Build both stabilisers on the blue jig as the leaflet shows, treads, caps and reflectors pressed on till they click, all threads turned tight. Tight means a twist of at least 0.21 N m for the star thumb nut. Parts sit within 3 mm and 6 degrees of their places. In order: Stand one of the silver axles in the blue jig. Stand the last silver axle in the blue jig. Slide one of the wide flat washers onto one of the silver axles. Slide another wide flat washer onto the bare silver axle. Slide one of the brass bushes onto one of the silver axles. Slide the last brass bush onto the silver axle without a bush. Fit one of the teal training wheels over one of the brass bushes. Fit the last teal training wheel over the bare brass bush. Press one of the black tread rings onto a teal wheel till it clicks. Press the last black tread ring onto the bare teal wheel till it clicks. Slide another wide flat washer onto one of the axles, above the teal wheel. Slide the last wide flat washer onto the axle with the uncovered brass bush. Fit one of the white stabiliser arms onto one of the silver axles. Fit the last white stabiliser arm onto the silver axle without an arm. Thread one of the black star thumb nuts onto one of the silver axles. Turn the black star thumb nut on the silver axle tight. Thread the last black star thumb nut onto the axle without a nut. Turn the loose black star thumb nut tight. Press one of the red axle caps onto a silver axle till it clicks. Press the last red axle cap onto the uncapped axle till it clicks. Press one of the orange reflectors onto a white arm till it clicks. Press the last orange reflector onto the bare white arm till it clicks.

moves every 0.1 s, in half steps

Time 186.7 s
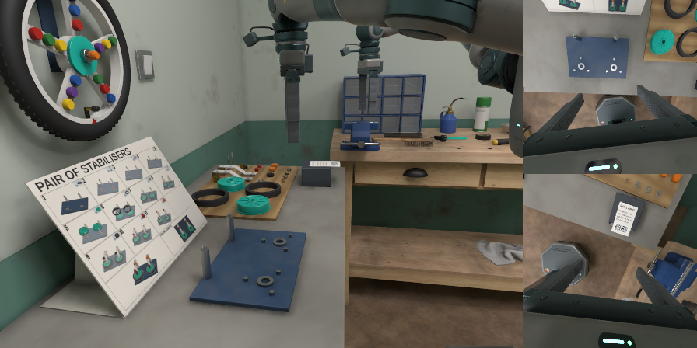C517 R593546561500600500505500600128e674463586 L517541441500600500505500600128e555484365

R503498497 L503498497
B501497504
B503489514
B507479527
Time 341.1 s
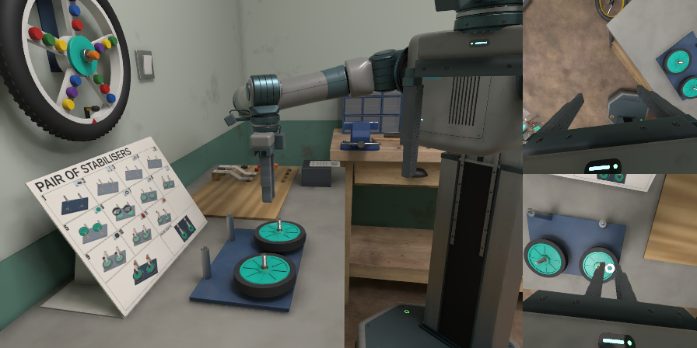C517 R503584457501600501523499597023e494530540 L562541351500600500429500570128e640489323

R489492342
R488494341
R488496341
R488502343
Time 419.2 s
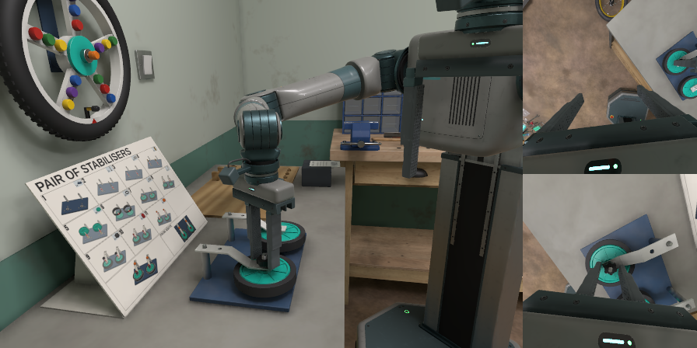C517 R499598406500600500427500568042e501532491 L562541351500600500429500570128e640489323

R500498503500356500500e498484496
R500498503500358500500
R500498503500358500500
R501498501500358500500
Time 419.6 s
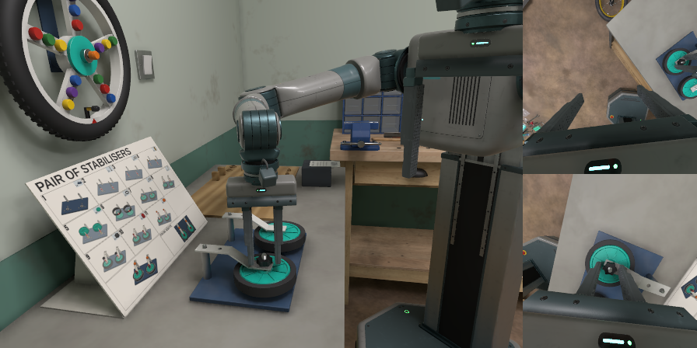C517 R499598406500600500401500490042e500529492 L562541351500600500429500570128e640489323

R501498501500358500500e500484492
R501498501500358500500
R500496503500356500500
R502498504500358500500
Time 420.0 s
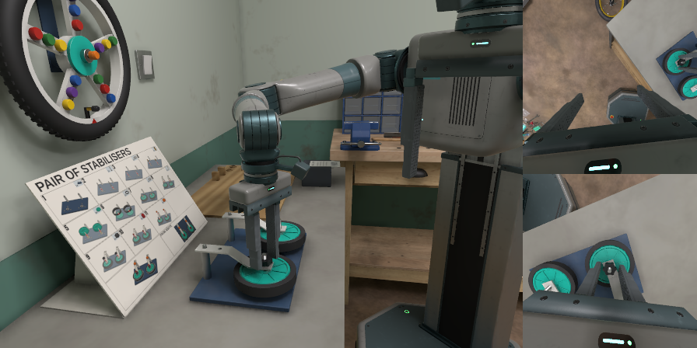C517 R499598406500600500442500419042e500526491 L562541350500600500429500570128e641489323

R502498504500376500500
R500498503500404500500
R500498503500440500500e501492493
R501498501500470500460
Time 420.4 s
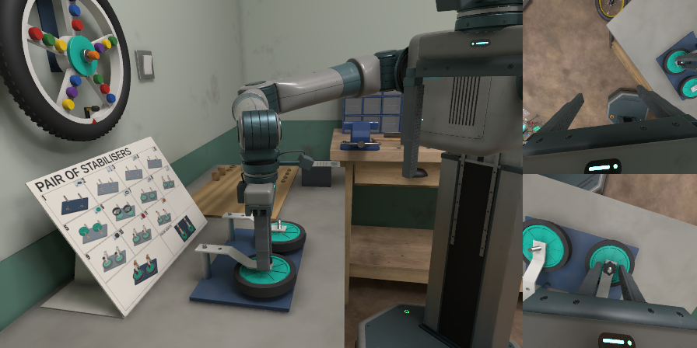C517 R499598406500600501492501400042e500525491 L562541351500600500429500570128e641489323

R500498503500490500460
R500496503500498500460
hold
hold
R500498503499534501500
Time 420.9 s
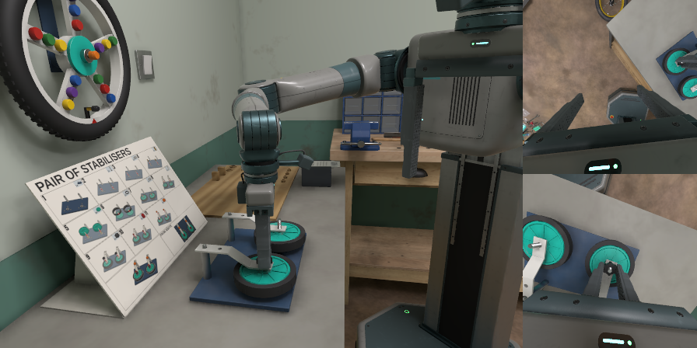C517 R499598406500600501494501400029e500525491 L562541351500600500429500570128e641489323

R500498503499580501500
R500498503499618501500
R500498503500636500500e503510500
R500498503500642500500
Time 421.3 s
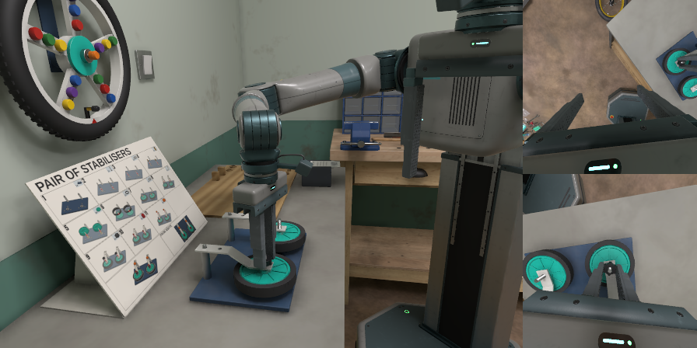C517 R499598406500600500441500419029e500527491 L562541350500600500429500570128e641489323

R501498501500642500500
R503498503500642500500
R503498503500642500500e504512496
R503498503500644500500
